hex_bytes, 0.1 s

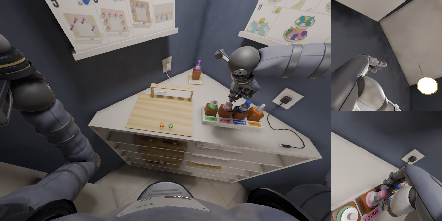R 302 357 360, 0 100 0, 91 0 42, 13, tips 15 33 124, 24 61 125, 6 60 125, -10 43 56, -22 42 51. L -232 -42 208, 62 -70 35, 67 71 24, 96, tips 15 12 123, 21 -106 124, 4 -106 125, -13 -107 122, -28 -104 102. Camera 1394, 0 78 62, 100 0 0

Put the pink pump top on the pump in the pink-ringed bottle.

7F57F980D8027FF837FFF800800800800800800800800800800800800800800800800800800800800800000800800800800800800800800800800800800800800800
